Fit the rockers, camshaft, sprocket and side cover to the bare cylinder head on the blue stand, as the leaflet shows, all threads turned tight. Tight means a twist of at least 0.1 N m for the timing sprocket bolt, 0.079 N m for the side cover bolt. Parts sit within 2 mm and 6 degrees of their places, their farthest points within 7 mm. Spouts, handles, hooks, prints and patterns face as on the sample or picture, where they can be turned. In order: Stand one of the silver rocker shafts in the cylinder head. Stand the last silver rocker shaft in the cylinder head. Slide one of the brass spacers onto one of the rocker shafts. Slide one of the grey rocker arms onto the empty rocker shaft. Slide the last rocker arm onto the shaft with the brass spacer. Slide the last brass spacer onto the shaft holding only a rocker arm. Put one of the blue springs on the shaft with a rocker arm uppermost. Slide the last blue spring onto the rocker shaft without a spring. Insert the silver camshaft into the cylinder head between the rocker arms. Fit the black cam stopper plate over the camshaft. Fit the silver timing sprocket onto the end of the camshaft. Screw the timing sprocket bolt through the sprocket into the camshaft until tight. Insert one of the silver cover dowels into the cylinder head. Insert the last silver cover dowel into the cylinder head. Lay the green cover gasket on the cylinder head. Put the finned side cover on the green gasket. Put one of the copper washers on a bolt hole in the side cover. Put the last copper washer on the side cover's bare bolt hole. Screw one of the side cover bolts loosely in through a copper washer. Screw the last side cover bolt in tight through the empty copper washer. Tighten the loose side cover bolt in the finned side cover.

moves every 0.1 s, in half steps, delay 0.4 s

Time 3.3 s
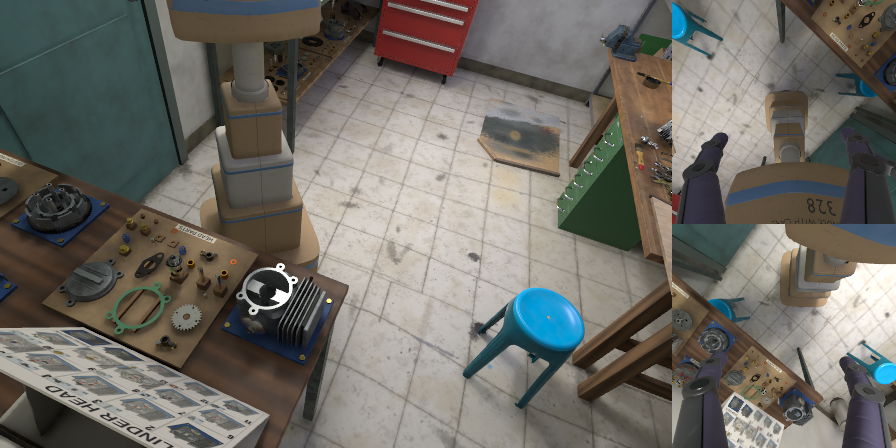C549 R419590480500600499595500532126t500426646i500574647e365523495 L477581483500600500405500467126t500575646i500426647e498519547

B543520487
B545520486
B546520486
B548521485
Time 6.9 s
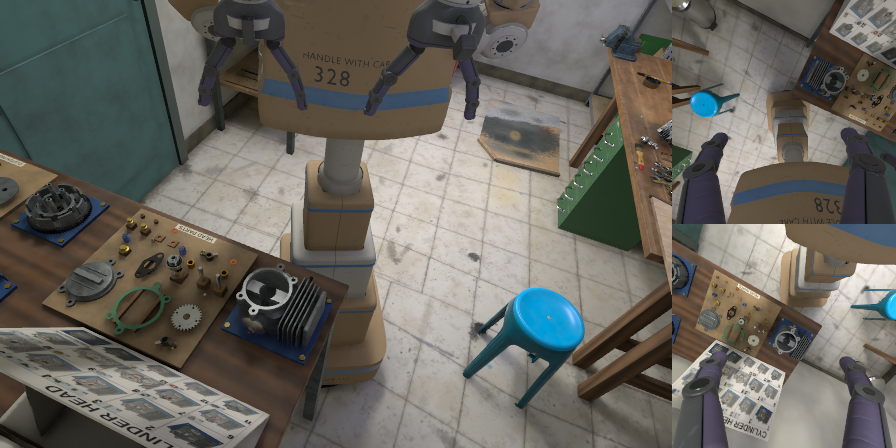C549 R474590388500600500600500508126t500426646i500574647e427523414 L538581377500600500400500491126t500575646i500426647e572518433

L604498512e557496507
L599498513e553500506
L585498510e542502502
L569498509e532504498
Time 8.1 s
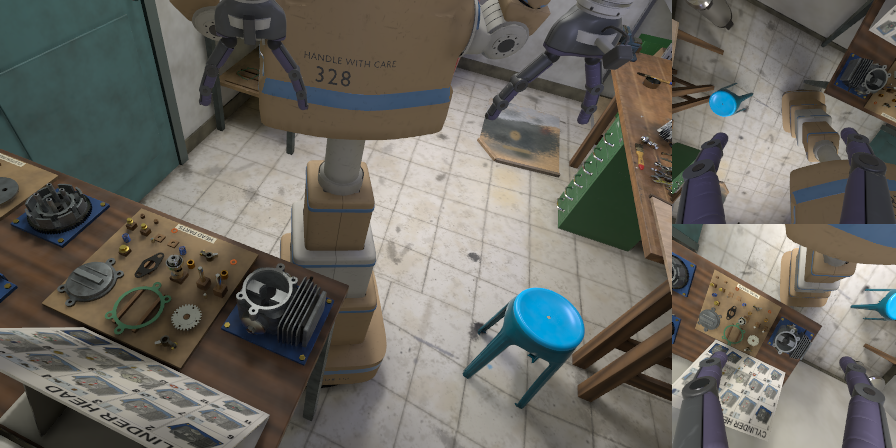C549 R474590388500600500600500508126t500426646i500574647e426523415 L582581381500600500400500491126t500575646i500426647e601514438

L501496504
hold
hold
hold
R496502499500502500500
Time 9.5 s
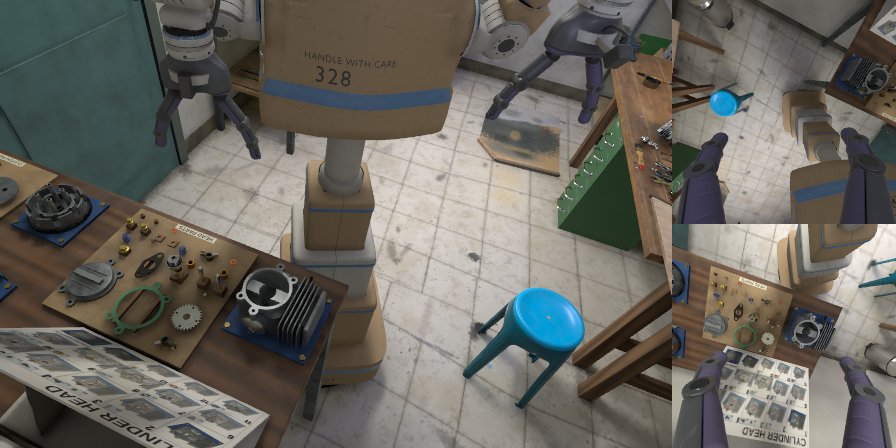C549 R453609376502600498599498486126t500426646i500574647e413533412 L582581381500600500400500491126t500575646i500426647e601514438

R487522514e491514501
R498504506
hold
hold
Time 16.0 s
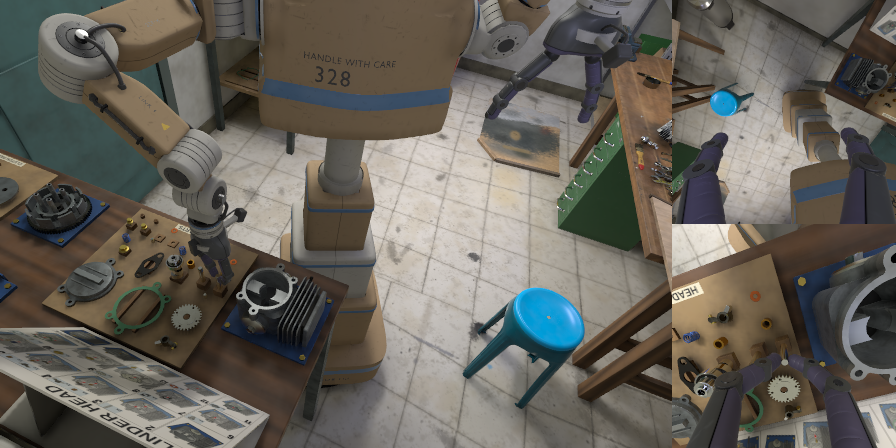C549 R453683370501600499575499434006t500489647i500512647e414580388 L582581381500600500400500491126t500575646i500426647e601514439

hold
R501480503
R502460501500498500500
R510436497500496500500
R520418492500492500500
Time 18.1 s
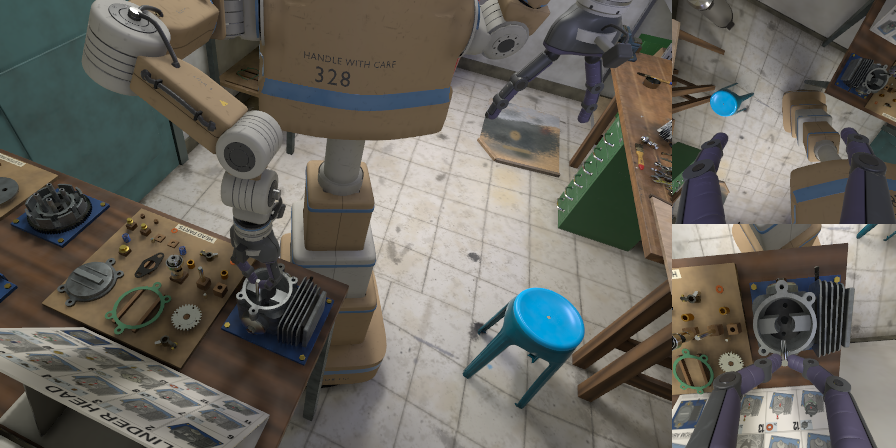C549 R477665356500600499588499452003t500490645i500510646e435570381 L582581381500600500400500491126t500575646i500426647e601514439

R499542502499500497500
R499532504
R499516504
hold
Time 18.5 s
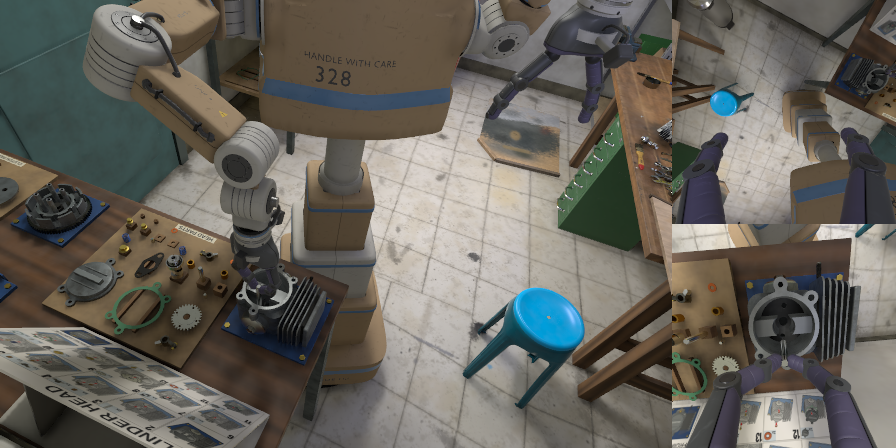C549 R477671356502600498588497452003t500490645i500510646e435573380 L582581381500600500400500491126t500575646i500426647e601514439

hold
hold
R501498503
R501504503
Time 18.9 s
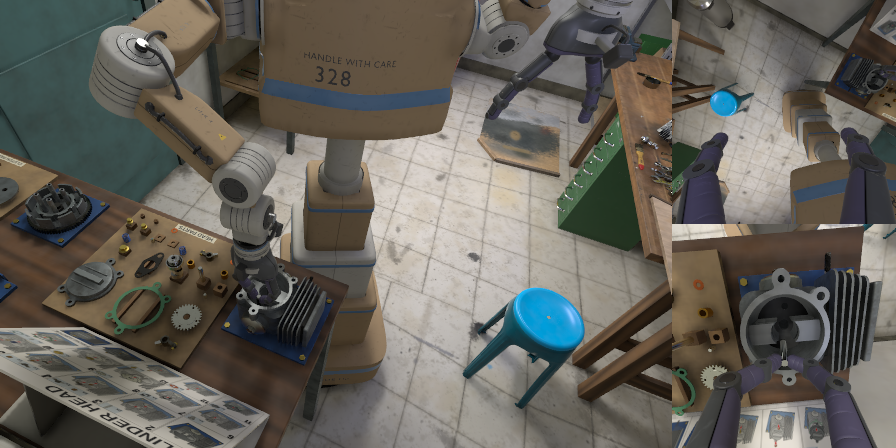C549 R477679356503600498587496452003t500490645i500510646e435579380 L582581381500600500400500491126t500575646i500426647e601514439

R499508504
R499510504
R499506502
R501502503
hold
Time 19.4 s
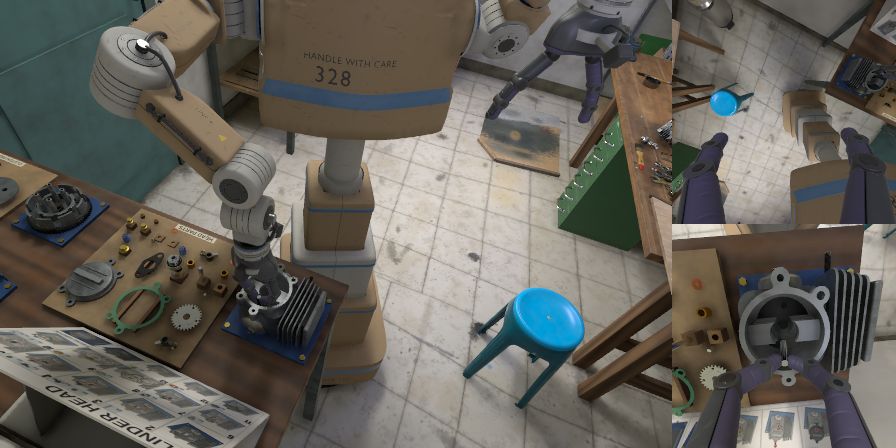C549 R477679356503600498587496452003t500490645i500510646e435579380 L582581381500600500400500491126t500575646i500426647e601514439

hold
hold
hold
hold
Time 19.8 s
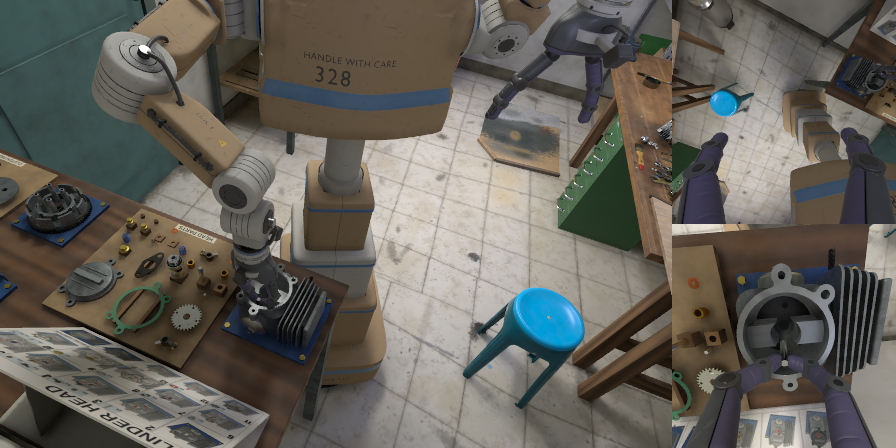C549 R477681356503600498587496452003t500490645i500510646e435580380 L582581381500600500400500491126t500575646i500426647e601514439

hold
R499498502
hold
hold
Rt500512495i500481491
Rt500502499i500496499
Rt500498500i500502500
Rt500497500i500503500
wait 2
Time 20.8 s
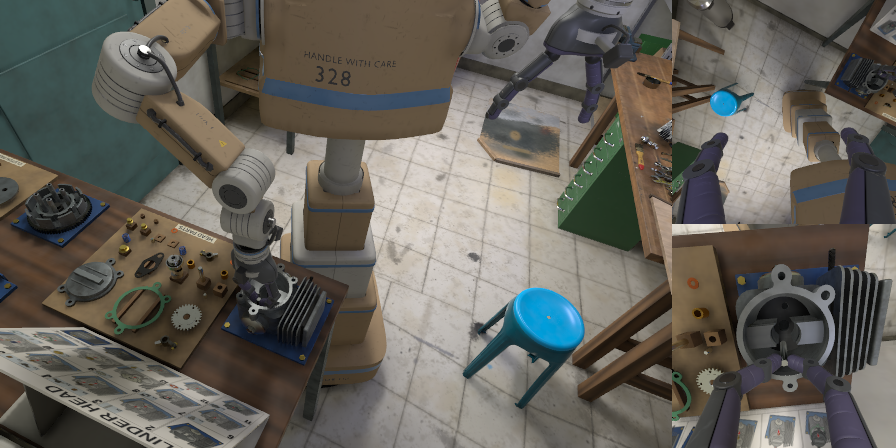C549 R477681356503600497588496452004t500490646i500510646e435580380 L582581381500600500400500491126t500575646i500426647e601514439

Ri500502500
Rt500499499
R499492502i500503500
R499480502
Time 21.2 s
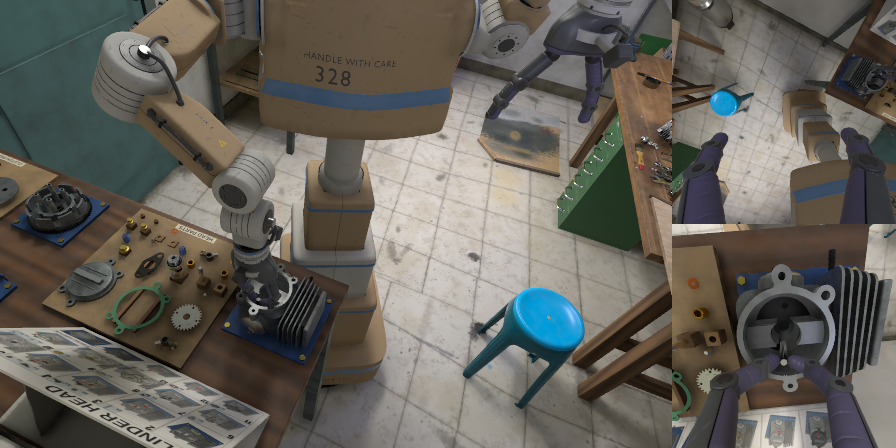C549 R477681356503600497588496452009t500487646i500512646e435580380 L582581381500600500400500491126t500575646i500426647e601514439

R499470502
R499468504t500500501
R501474504t500499501
R501484503i500500501
hold
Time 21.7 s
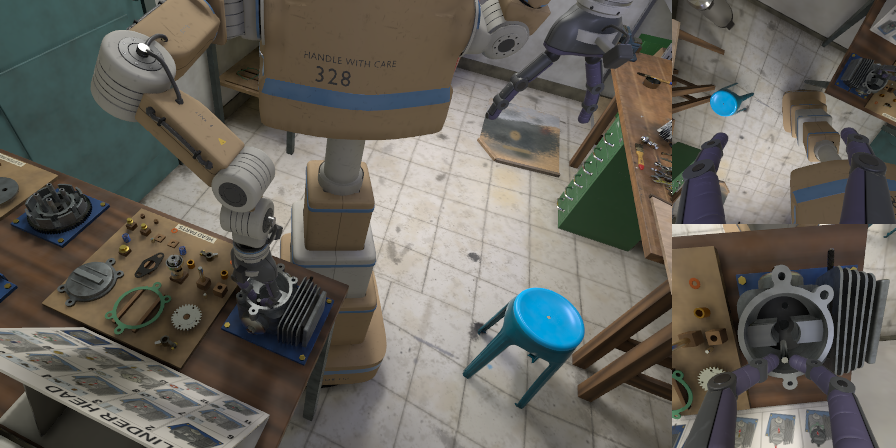C549 R477680356503600497587496452012t500486645i500514646e435579380 L582581381500600500400500491126t500575646i500426647e601514439

hold
hold
hold
hold
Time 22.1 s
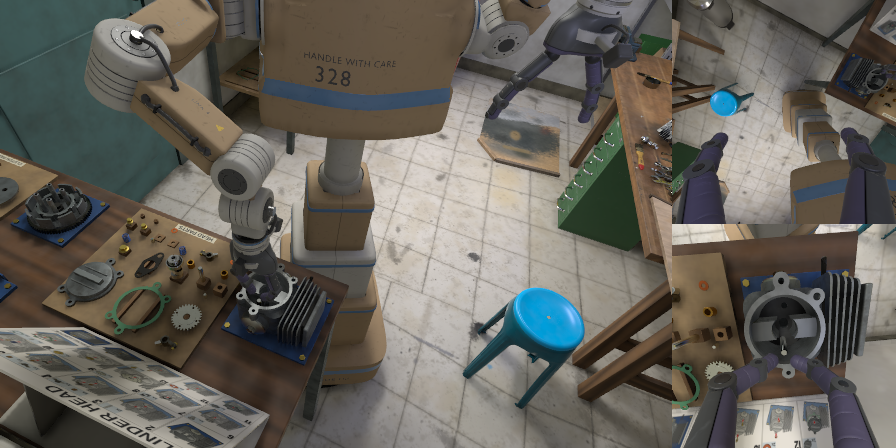C549 R477675356503600497588496452013t500485646i500515646e434576380 L582581381500600500400500491126t500575646i500426647e601514439

hold
R497484503t500497501i500502500
R491472508t500496501i500503500
R467476522502502501500t500496500
R438488538e445484519
R418498548501504503500
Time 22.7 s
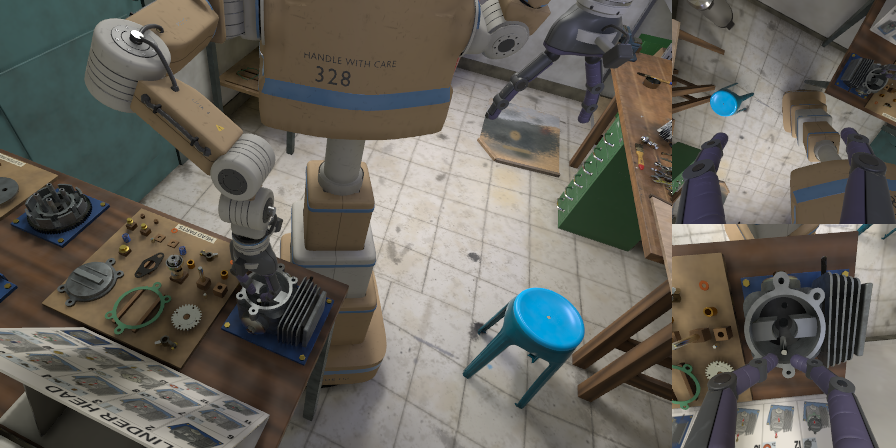C549 R477675356503600498588496452013t500485646i500515647e434576380 L582581381500600500400500491126t500575646i500426647e601514439

R413502550501504503500
R413502550501504503500
R418502548
R430506544503502503500e436518539
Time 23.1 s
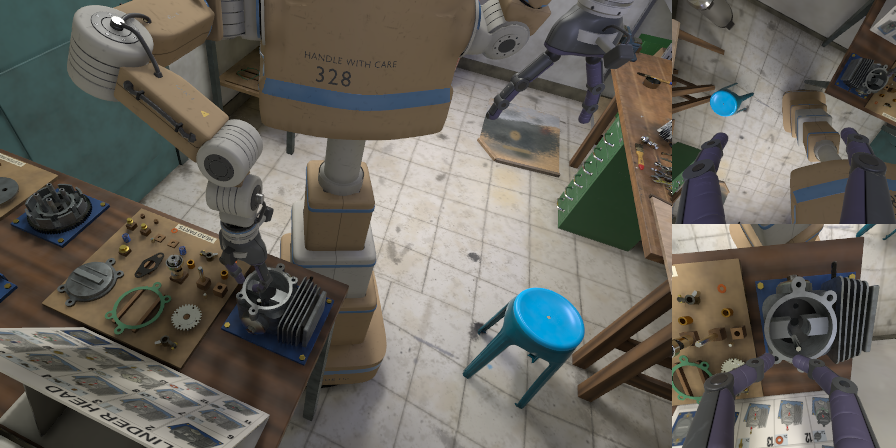C549 R469671360503600498587497451020t500481646i500518647e426573383 L582581381500600500400500491126t500575646i500426647e601514439

R446510534
R470518519501502503500
R489522507
R499514502
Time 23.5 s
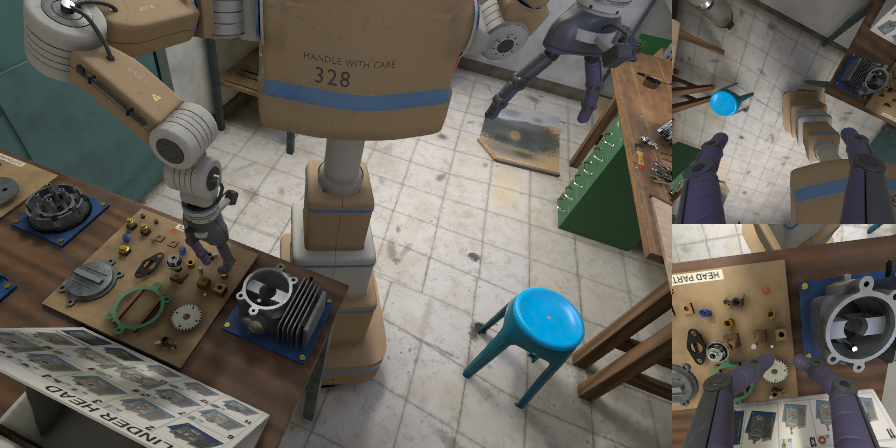C549 R451672370502600498586498449021t500481646i500518647e410573391 L582581381500600500400500491126t500575646i500426647e601514439

hold
R503498503
hold
hold
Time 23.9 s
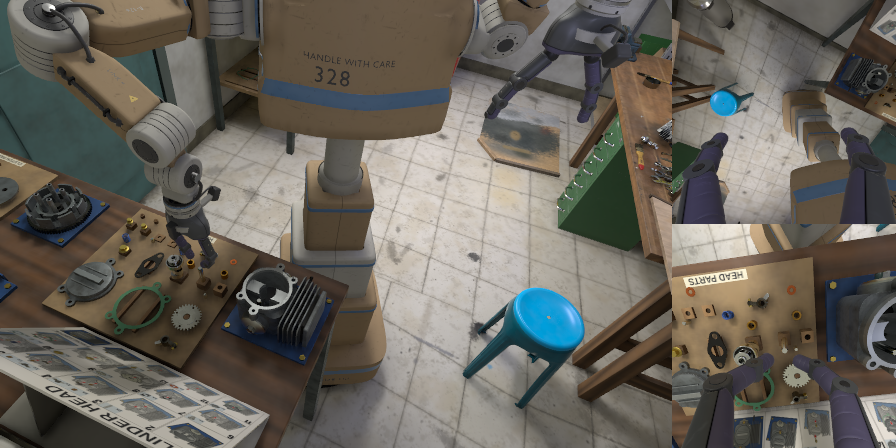C549 R443676374500600499585500448021t500480646i500518647e403577395 L582581381500600500400500491126t500575646i500426647e601514439

hold
hold
R504496501
hold
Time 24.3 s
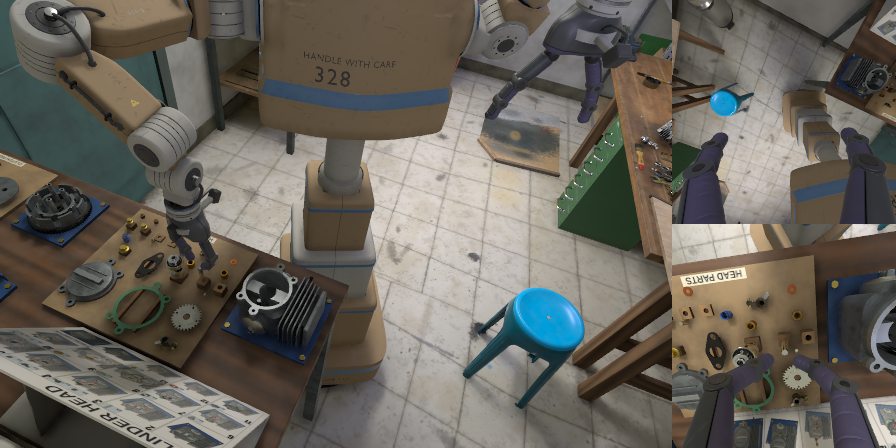C549 R443677374500600499585500448021t500480646i500518647e404578395 L582581381500600500400500491126t500575646i500426647e601514439

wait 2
R501510503
R501524503
R501530503
R501524503
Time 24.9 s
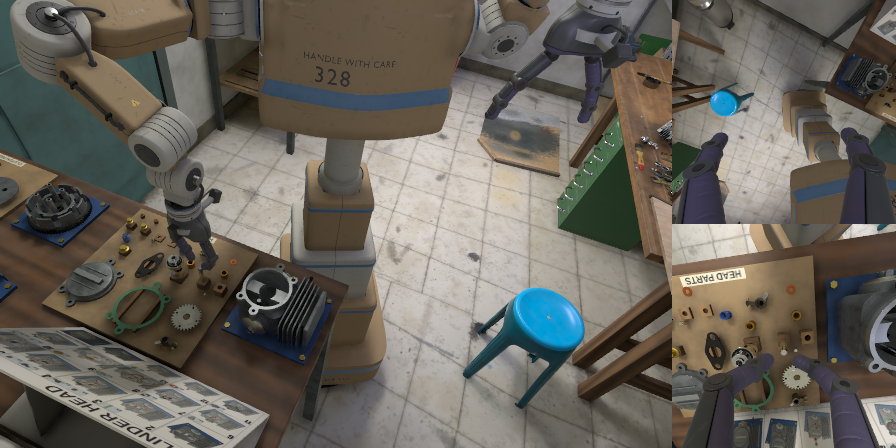C549 R444677374500600499585500448021t500480646i500518647e404578395 L582581381500600500400500491126t500575646i500426647e601514439

R501512503
hold
hold
Rt500505500i500494500
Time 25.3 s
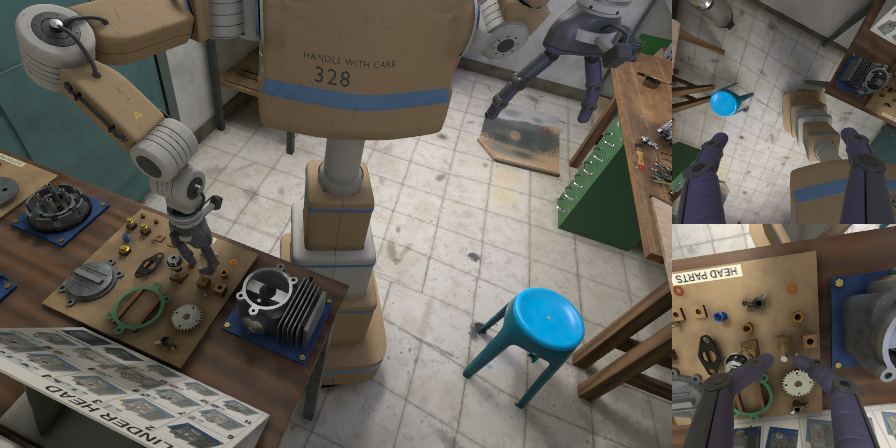C549 R444682374500600500585500448021t500480646i500518647e405580394 L582581381500600500400500491126t500575646i500426647e601514439

hold
Rt500505500i500494500
Rt500505500i500494499
Rt500505500i500494499
Rt500501500i500499500
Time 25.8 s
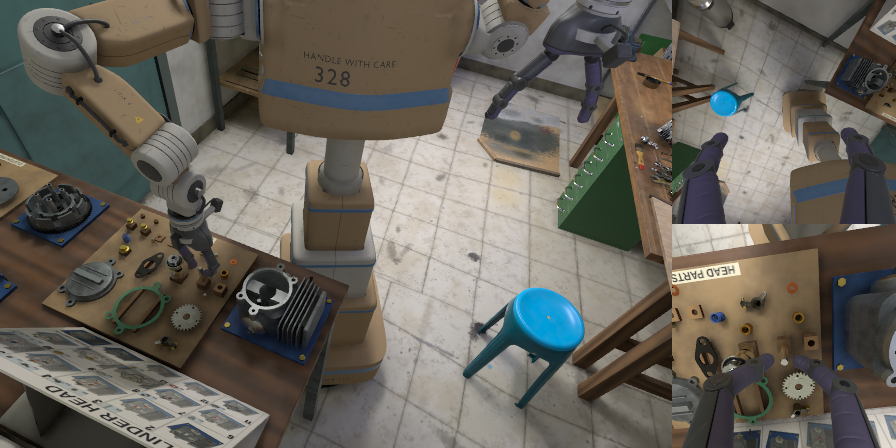C549 R444683374500600499585500448019t500482646i500517647e405582394 L582581381500600500400500491126t500575646i500426647e601514439

Rt500507496i500488494
Rt500515492i500476487
Rt500520489i500469482
Ri500471483
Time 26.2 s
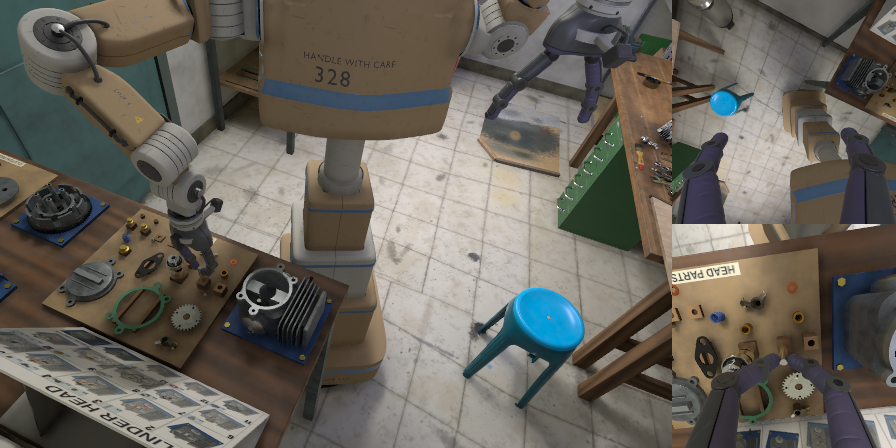C549 R444683374500600499585500448007t500488647i500511647e405582394 L582581381500600500400500491126t500575646i500426647e601514439

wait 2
R501482503
R503462503
R518442502
R537430498
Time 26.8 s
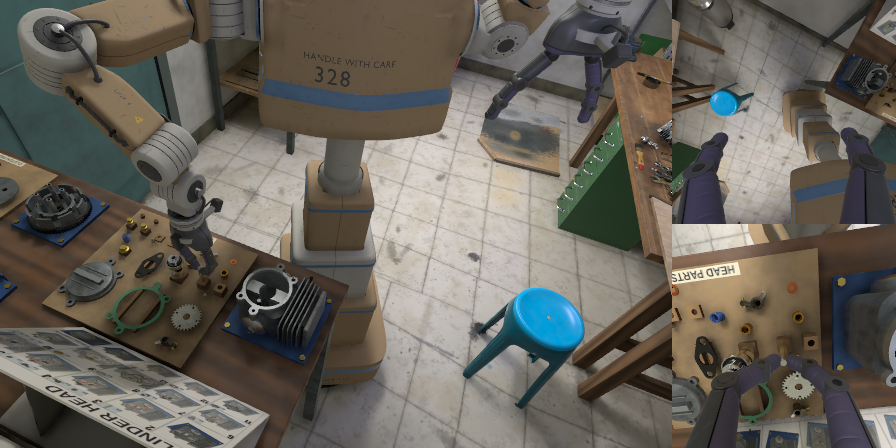C549 R444683374500600499585500448003t500489645i500509646e405582394 L582581381500600500400500491126t500575646i500426647e601514439

R560428493500498500500e543454474
R577434493
R590444491502496501500
R592458490
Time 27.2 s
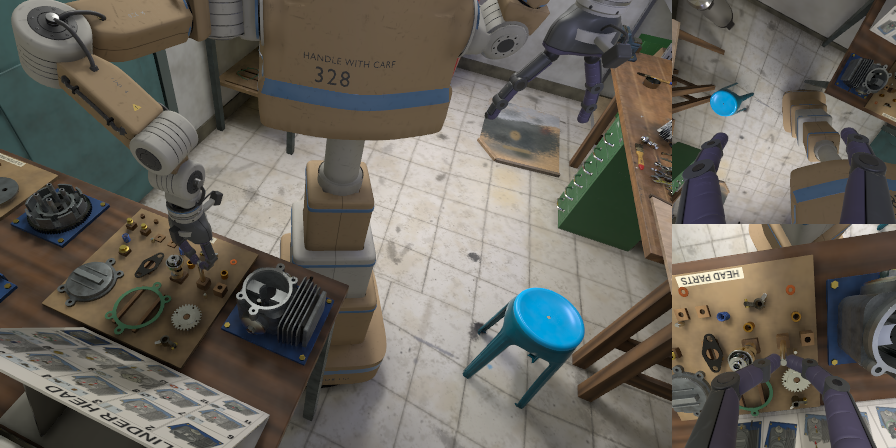C549 R445677374500600499585499448003t500489645i500509646e404578395 L582581381500600500400500491126t500575646i500426647e601514439

R596474491500498500500
R599488490500498500500
R587502492
R568510494499498497500e563506484
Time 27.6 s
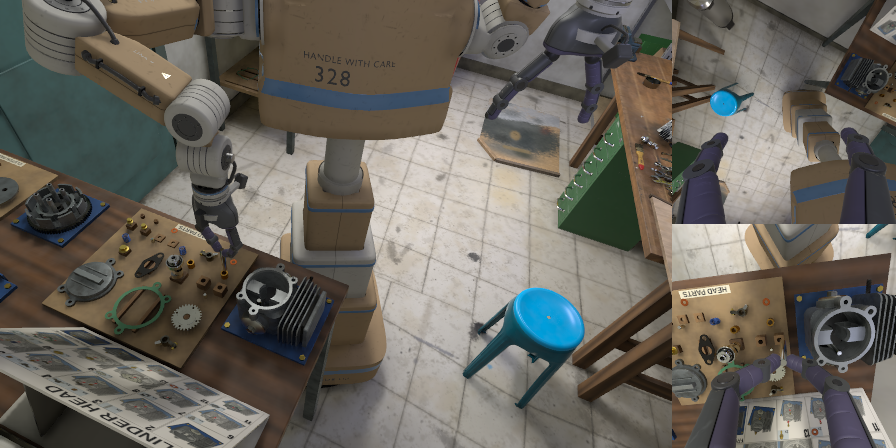C549 R460663372500600499586500449003t500489645i500509646e415569388 L582581381500600500400500491126t500575646i500426647e601514439

R537518498
R513522500498498499500
R499516502
R497506503500500500500
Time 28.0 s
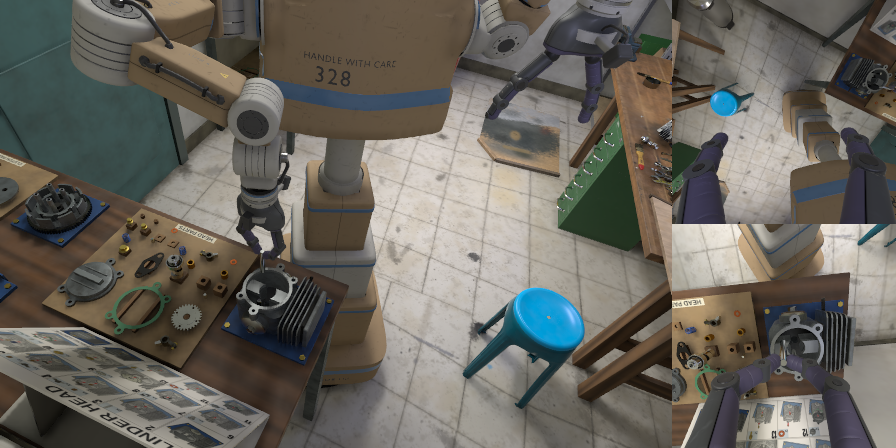C549 R479661369499600500587501450003t500489645i500509646e433568382 L582581381500600500400500491126t500575646i500426647e601514439

hold
R499496502
hold
hold
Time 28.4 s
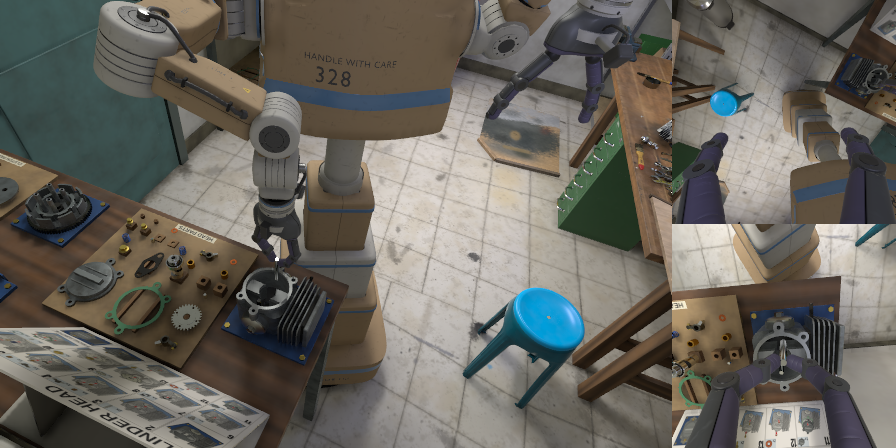C549 R485665369500600499587500451003t500489645i500509646e438571380 L582581381500600500400500491126t500575646i500426647e601514439

hold
R497496503
hold
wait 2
R501514503
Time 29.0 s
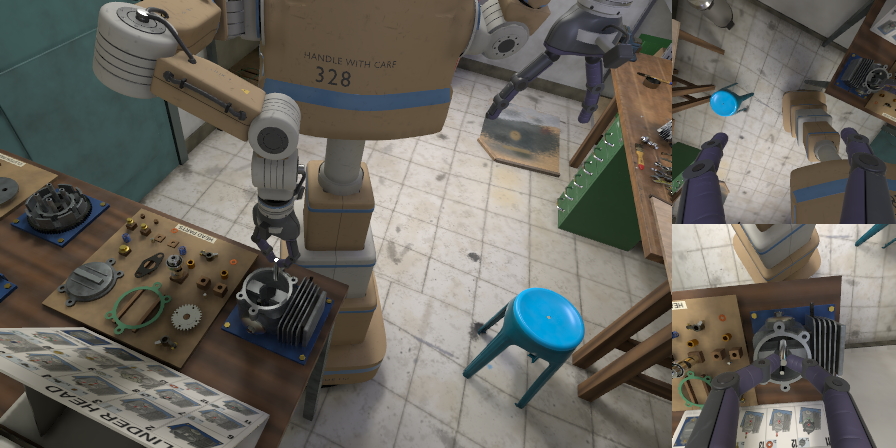C549 R484665369500600499587500451003t500489645i500509646e438571380 L582581381500600500400500491126t500575646i500426647e601514439

R501532503499500497500
R499544502
R499548502499500497500
R499544502
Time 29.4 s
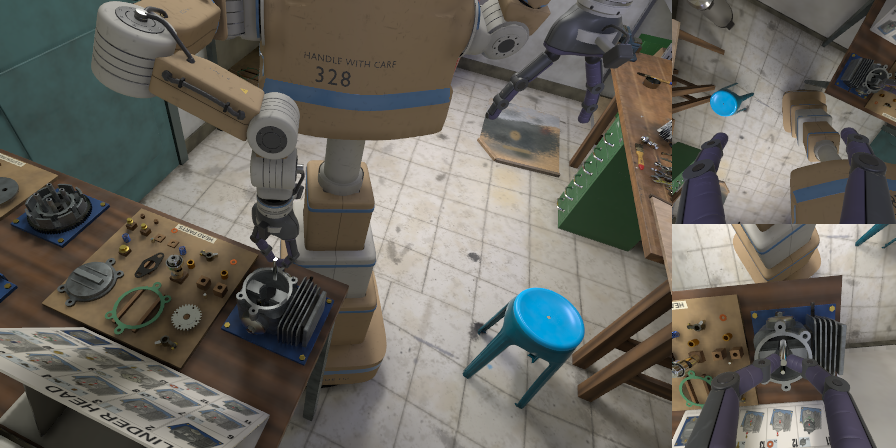C549 R484665369500600499587500451003t500489645i500509646e438571380 L582581381500600500400500491126t500575646i500426647e601514439

R499532502
R499516504
hold
hold
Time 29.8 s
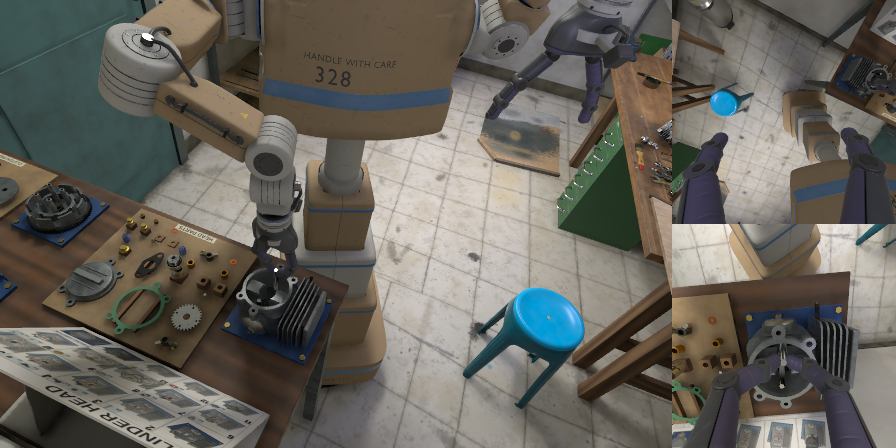C549 R484675368501600499587498451003t500489645i500509646e438577379 L582581381500600500400500491126t500575646i500426647e601514439

R501496503
hold
R501502503
R499506502
R499510502
